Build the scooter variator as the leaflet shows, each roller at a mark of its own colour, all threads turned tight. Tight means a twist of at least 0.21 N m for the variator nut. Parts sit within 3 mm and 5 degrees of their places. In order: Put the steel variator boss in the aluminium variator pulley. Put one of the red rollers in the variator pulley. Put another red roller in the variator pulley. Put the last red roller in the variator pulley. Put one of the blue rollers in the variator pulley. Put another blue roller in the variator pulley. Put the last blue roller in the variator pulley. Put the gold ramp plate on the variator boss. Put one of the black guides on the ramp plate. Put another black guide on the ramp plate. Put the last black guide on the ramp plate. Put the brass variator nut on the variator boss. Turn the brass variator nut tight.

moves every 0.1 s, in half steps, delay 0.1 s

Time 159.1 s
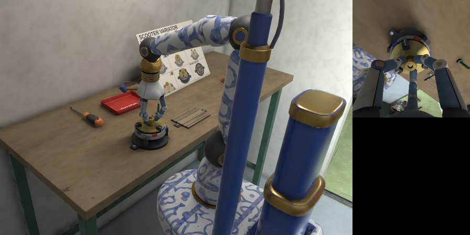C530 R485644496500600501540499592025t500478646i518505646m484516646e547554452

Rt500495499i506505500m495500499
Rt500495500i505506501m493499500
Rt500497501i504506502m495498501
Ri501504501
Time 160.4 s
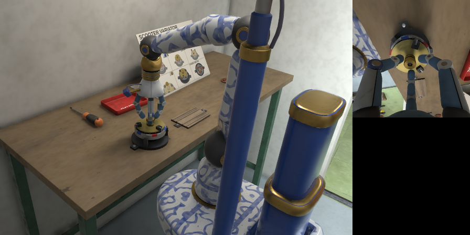C530 R484643496499600500481500598036t500473647i522513647m477513647e550555454

R502508500t500509500i496498500m505497500
Rt500508500i496498500
R500500500i496498500m505497500
Rt500499499i496498500m505497500
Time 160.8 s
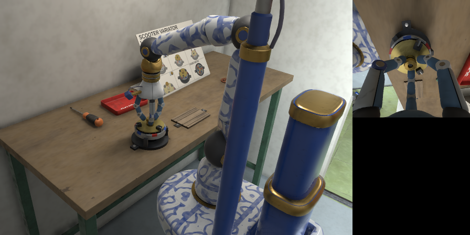C530 R485644496499600500480500598027t500479647i519511647m481511647e549554454

Rt500499499i496498500m501500499
Rt500507497i495497497m507496496
Rt500518493i485491491m518490490
Rt500522491i480488487m524486486
Rt500521490i479488487m525485485
R500498502500502500500t500523488i477486484m527483482
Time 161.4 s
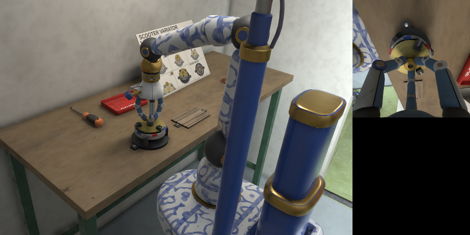C530 R485644496500600500480500598021t500481647i514509645m483510646e549554454

R500500502500516500500t500525486i475485481m529482479
R500500502500532500500t500526485i474484480m530481478
R498498502500542500500
R498498502500542500500
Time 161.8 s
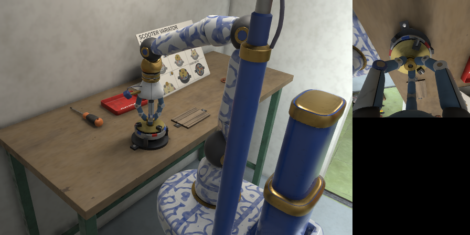C530 R485644496500600500495500600020t500481646i515508645m484511646e548554454

R498498502500542500500
R498498500500544500500
R498498500500544500500
R498498500502540502500i473486481m528479478
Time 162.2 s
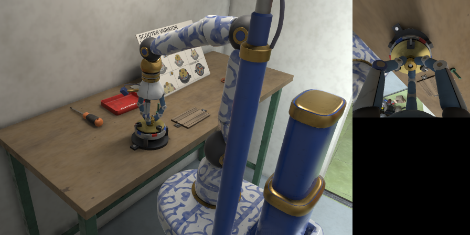C530 R485644496500600500525500597020t500481646i515508645m484512646e547554453

R498498502502526502500
hold
hold
R498498500500500500500
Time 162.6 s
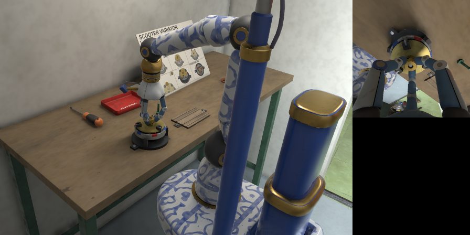C530 R485644496500600500539500592020t500481646i515508645m484511646e548554453

hold
Ri472486481m527477478
hold
hold
hold
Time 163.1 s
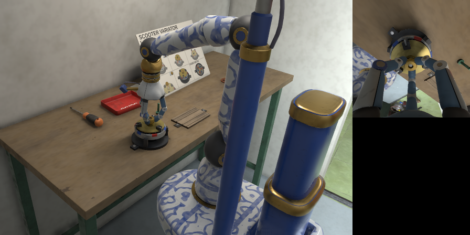C530 R485644496500600500539500592020t500481646i515508645m484511646e548554453

hold
R498498500500516500500
R498498500500532500500
R498498500500540500500
R498498500500540502500
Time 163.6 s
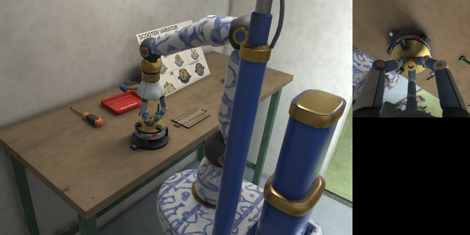C530 R485644496500600500552500586020t500481646i515508645m484511646e547554452

R498498500500540502500
R498498500500540500500i472487481m527476478
R496498499500540500500
R496498499500538500500i471489481m526474478
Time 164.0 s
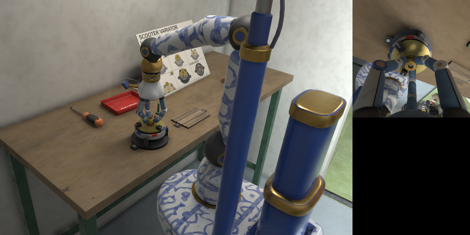C530 R485644496500600500573500568020t500481646i515507645m485512646e547554452

R498498500500526500500
Rt501525486m525472477
hold
Rt501525486i471491481m525471476
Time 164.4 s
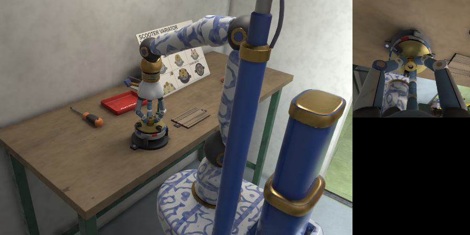C530 R485644496500600500582500557020t500482646i515506645m485513646e546554451

R498498498500502502500
R498498498500514502500t501525486i471492481m524470476
R498498498500526500500
R498498498500532500500
R498498498500530500500t501525486i470494482m524468476
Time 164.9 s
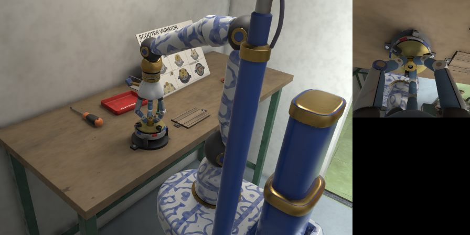C530 R485644496500600500588500548020t500482646i515505645m485514646e546554451

R498498498500520500500
Rt501525486i470496482m523466476
hold
Rt501525485i470498482m522465475
